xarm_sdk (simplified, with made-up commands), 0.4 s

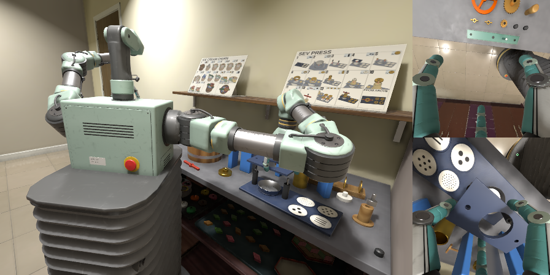R 143 -538 919, 0 1 -100, 51 86 1, 102, tips 0 -59 147, 51 31 147, -50 30 147. L 560 291 1095, 0 0 -100, 0 -100 0, 142, tips 0 82 147, 71 -41 147, -71 -41 147. Base. Camera -539 -323 1213, 95 10 -28, 11 -99 4
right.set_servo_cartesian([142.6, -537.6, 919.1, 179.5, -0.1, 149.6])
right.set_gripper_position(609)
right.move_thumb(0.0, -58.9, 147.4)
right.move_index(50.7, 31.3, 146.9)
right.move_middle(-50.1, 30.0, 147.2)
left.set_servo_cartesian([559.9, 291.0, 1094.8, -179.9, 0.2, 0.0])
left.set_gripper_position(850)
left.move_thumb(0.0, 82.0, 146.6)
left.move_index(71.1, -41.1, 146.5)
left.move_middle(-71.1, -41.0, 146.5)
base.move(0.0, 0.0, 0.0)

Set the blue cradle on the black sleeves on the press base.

right.set_servo_cartesian([124.4, -536.7, 899.2, 179.2, -0.1, 149.7])
right.set_gripper_position(518)
right.move_thumb(2.0, -51.8, 147.6)
right.move_index(17.9, 23.1, 142.9)
right.move_middle(-20.0, 22.1, 143.3)
left.set_servo_cartesian([559.2, 291.3, 1095.1, -179.9, 0.1, 0.0])
base.move(0.1, 0.0, 0.0)
